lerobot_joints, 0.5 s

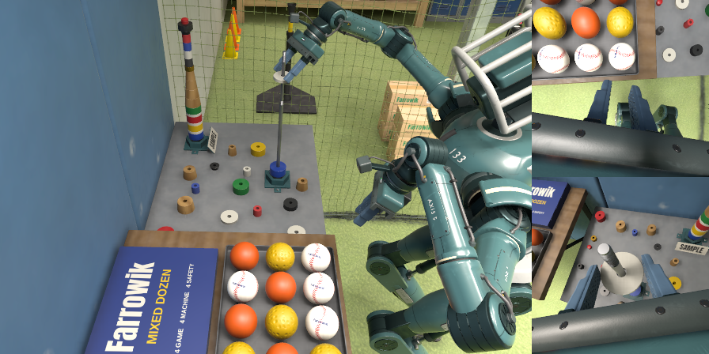R joints 115 53 -85 89 -79 71 7, 571 -224 418, 59 39 -71, 55 -84 0, 56. L joints 109 69 -64 132 104 -103 58, 345 249 346, 42 -6 -91, -13 -99 0, 24. Torso joints 251. Base. Camera 474 934 1030, 9 -75 -66, -99 -14 2
{"right_j1.pos": 115.1, "right_j2.pos": 53.1, "right_j3.pos": -84.8, "right_j4.pos": 89.5, "right_j5.pos": -79.4, "right_j6.pos": 70.7, "right_j7.pos": 7.2, "right_grip.pos": 51, "left_j1.pos": 109.0, "left_j2.pos": 68.9, "left_j3.pos": -64.3, "left_j4.pos": 132.5, "left_j5.pos": 104.0, "left_j6.pos": -103.4, "left_j7.pos": 58.4, "left_grip.pos": 22, "t1.pos": 251.5, "forward.pos": 0.0, "left.pos": 0.0, "turn_left.pos": 0.0}

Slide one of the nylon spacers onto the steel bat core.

{"right_j1.pos": 102.8, "right_j2.pos": 60.0, "right_j3.pos": -89.0, "right_j4.pos": 101.3, "right_j5.pos": -88.5, "right_j6.pos": 56.6, "right_j7.pos": 10.5, "right_grip.pos": 37, "left_j1.pos": 108.9, "left_j2.pos": 68.9, "left_j3.pos": -64.3, "left_j4.pos": 132.5, "left_j5.pos": 103.9, "left_j6.pos": -103.4, "left_j7.pos": 58.4, "left_grip.pos": 22, "t1.pos": 251.6, "forward.pos": -0.1, "left.pos": -0.1, "turn_left.pos": 0.0}
